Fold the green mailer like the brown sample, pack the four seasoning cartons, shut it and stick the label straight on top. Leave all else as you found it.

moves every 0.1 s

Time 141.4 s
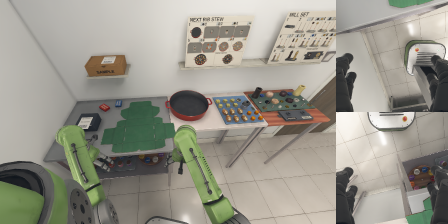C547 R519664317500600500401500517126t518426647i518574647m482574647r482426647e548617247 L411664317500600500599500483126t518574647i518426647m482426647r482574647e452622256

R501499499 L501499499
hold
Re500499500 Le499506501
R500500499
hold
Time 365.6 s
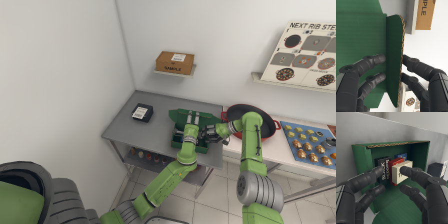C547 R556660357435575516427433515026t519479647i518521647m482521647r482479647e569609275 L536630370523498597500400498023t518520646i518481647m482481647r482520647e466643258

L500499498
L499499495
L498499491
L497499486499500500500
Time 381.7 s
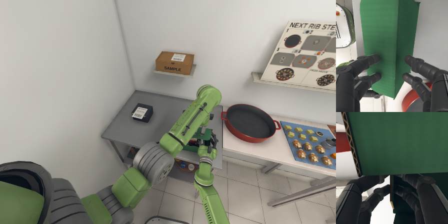C547 R561656355531504595405493531000t518492646i518507647m482508646r482493647e555643221 L542639357503599515521484597039t518528646i518473646m482473647r482527647e491596290

Rt500499500i500502500m500501500r500499500
Rt500499499i500502499m500501499r500499499 Lm500499500
Rt500499499i500503499m500502499r500498499
Rt500494499i500507500m500507500r500491499
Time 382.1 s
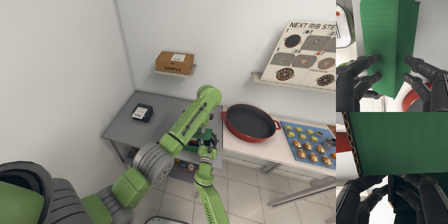C547 R561656356531504595405493531005t518489646i518510646m482510646r482491647e555643221 L542639357503599515521484597039t518528646i518473646m482473647r482527647e491596290

Rt500493500m500508501r500490500
Rt500493500i500505501m500506501r500494500
Rt500497500
R499499496t500501500
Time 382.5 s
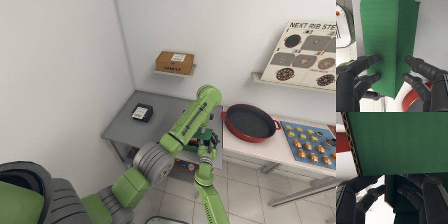C547 R561656355531504595405493531018t518482646i518515647m482516646r482483647e555643221 L542639357503599515521484597039t518528646i518473646m482473647r482527647e491596290

R498499492500498499500
R497500484499496497500
R496501476499494496500
R498501474500494500500m500499500
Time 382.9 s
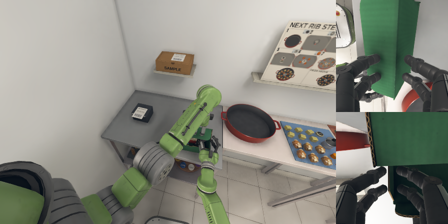C547 R560657348525504597403496525016t518484646i518515647m482517647r482483647e556642214 L542639357503599515521484597039t518528646i518473646m482473647r482527647e491596290

R503502478501495506500t500500501
R507503483501496511500
R510504488501498513500
R512504492501499511500
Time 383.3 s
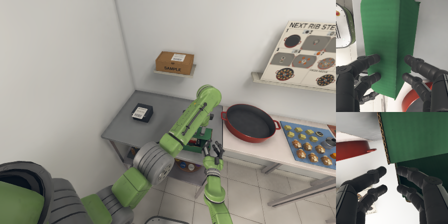C547 R563658342520506598404481521016t518484647i518515647m482516647r482483647e555640206 L542639357503599515521484597039t518528646i518473646m482473647r482527647e491596290

R513504496501499506500
R510506498
R505508499500500501500
R501507499
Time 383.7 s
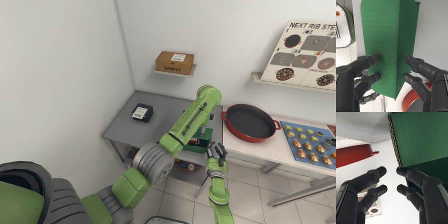C547 R567661342519507598405477520016t518484647i518515647m482516647r482483647e552641205 L542639357503599515521484597039t518528646i518473646m482472647r482527647e491596290

R500506499
R499505499
R499504499
hold
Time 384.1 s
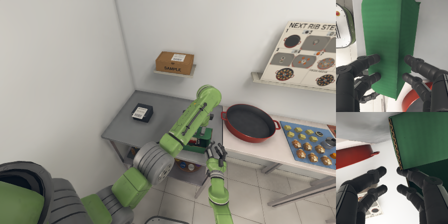C546 R567662342519506598405477520016t518484647i518516647m482516647r482483647e552642206 L542639357503599515521484597039t518528646i518473646m482472647r482527647e491596291

hold
L499502500501500499500
L499504499503500499500
Ri500500499 L499506498505500499500
L499508498506500499500
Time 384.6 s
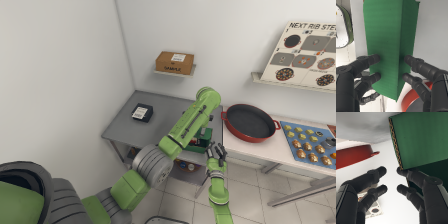C546 R567662342519506598405477520016t518484647i518516647m482516647r482483647e552642205 L542640357504598519520481596039t518528646i518473646m482473647r482527647e490598289

L499509499506500499500
L499510500505500499500
L499511500505500499500
L499512500505500499500
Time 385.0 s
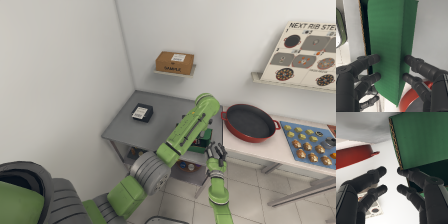C546 R567662342519506598405477520017t518484647i518517646m482516647r482483647e552642206 L542644357506596526520473594039t518528646i518472646m482472647r482527647e488603286

Ri500499500 L499512498506500499500i500500501
L499513496507500498500
L498514494509500498500
L498514492511500498500
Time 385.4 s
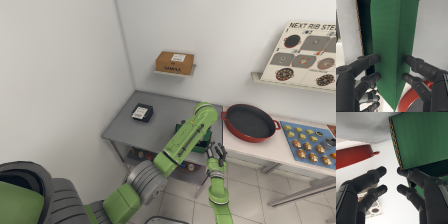C546 R567662342519506598405477520017t518484647i518516646m482516647r482483647e552642206 L542648356508593536519464591039t518528646i518473646m482473647r482527647e485610280

Ri500499501 L497514492512500497500
L497515492513500497500
L498515492513500497500
Ri500499500 L498515493512500498500
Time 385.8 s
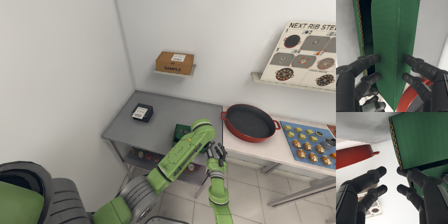C546 R567662342519506598405477520016t518484647i518516647m482516647r482483647e552642206 L541653353511585551518448583039t518528646i518473647m482473647r482528647e479619271

L498514494510500498500r500500499
L498511495506500499500t500499500
L498507495499500500500
Ri500500499 L499504496491500502500t500498500
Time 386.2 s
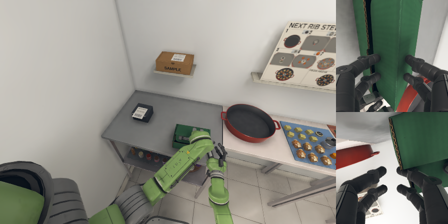C546 R567662342519506598405477520016t518484647i518516647m482516647r482483647e552642206 L541657351512581558517441579041t518529647i518472647m482472647r482530646e476622266

L499503497486500503500t500498500i500502500m500502500
L499503496483500504500t500494498i500508498m500507498r500492498
L498504495482500504500t500492498i500510497m500510497r500490498
L498507495482500504500i500508498m500508498
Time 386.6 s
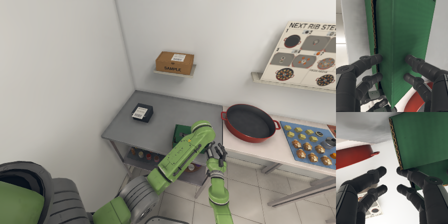C546 R567662342519506598405477520016t518484647i518516646m482516647r482483647e552642205 L540658349508592539519460590034t518528646i518478645m482477645r482529646e480617273

L498509494484501503500
L499511494485501503500t500497499i500500501m500500501r500494499
L499513494487501503500t500499500i500498501m500497501r500495500
L499516494489500503500i500495501m500495501
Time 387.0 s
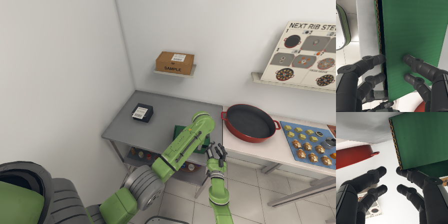C546 R567662342519506598405477520015t518484647i518515646m482516647r482483647e552642205 L540660347505598521520478595030t518527646i518481645m482480645r482530646e484612279

L499518495492500503500i500495501m500495501r500494500
Ri500501500 L499520495494501502500t500498500r500493500
L499520496t500495499i500499500m500499500r500491499
L499520495t500492499i500504499m500505499r500486499
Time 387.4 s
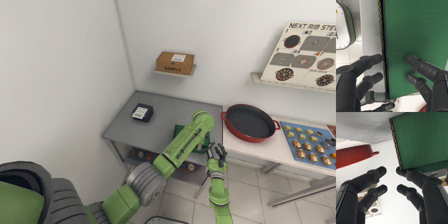C546 R567662342518506598404478519015t518484647i518515647m482516647r482483647e552642206 L540662347505598518520482596038t518530647i518476646m482476646r482534646e485611281

Ri500502500 Lt500488498i500509497m500509497r500481497
L499519495t500487497i500510497m500510497r500479496
hold
Ri500503500 L498519494494501502500t500490498i500501500m500501500r500482497
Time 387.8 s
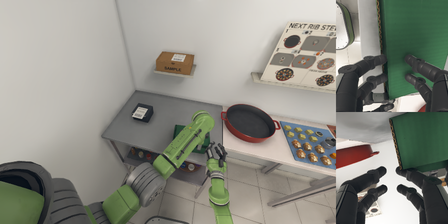C546 R567662342518506598404478519015t518484647i518514647m482516647r482483647e552642206 L540662348505598519520481596029t519529646i518484644m482485643r482532646e485611281

Lt500492499m500498501r500486498
L498521493t500493499i500499501m500497502r500488499
Ri500503500 L498523493i500498501m500496502r500489500
L498524493t500494500i500497501
Ri500504500 L498525494t500495500i500495501m500495501r500490500
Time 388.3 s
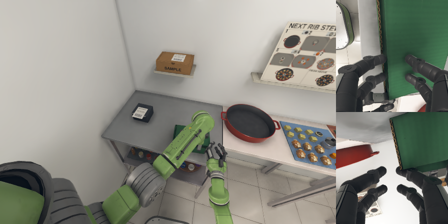C546 R567662342518506598404478519015t518484647i518515647m482516647r482483647e552642206 L541662348505598519520480596031t519529646i518482645m482482645r482533646e485612281

hold
hold
Lt500493499i500501499m500501499r500487499
Lt500490499i500504499m500504499r500484498
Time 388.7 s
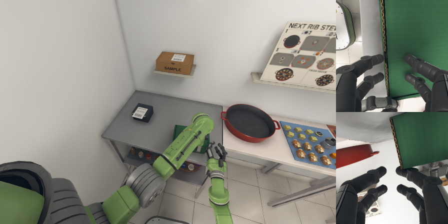C546 R567661342519506598405478519016t518484647i518515646m482516647r482483647e552642206 L540665347504598518520482596032t519526646i518479645m482478646r482530646e485612281

Ri500504501 L499513498
Rt500495500i500510501m500505500r500496500 L499510496t500497500i500501500m500501500r500491499
Ri500511501 L498504496498500501500t499500500i500496501m500497500r500497500
Ri500511501r500496500 L497494497500498499500t500503500i500491501m500492501r500504501
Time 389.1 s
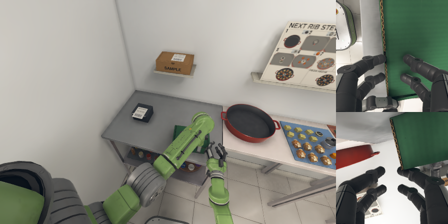C546 R567662342519506598405477520021t518480647i518517645m482519647r482481647e552642206 L540665346504599517520483596029t519526646i518481645m482480645r482523645e485612281

Ri500511502 L496481500503494496500t500504501i500490502m500490502r500506502
R498500500 L493473504505487492500t500504501m500493501
R498495499 L489477507507479487500
R497488499498501496500i500501501 L486484509507473483500i500498500
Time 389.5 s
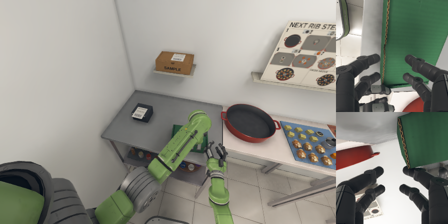C547 R567662342519507598405477520032t518479647i518527647m482521647r482479647e552641205 L538657347511596525501475597041t519529647i518472647m482471647r482529647e480612276

R495481501495501492500i500499500 L485489509507470482500m500499500
R492478503490500488500i500495500 L485492509506469482500
R489478505484500481500i500494499e508477508 L485494510506468481500
R487479508480499476500e507490506 L486493511507467480500e483514482
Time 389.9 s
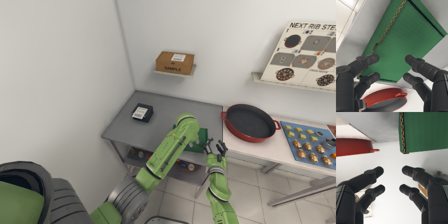C547 R565654343522516596403497523029t518479647i518524647m482521647r482479647e555633207 L532653352521589540453473584043t518529647i518471647m482471646r482529647e472616269

R486482511477496475500 L485494511507466479500
R488487513475492476500 L485494512507466479500
R491489514474487478500 L485493512507466480500
R493491514473484481500 L485494512506466480500
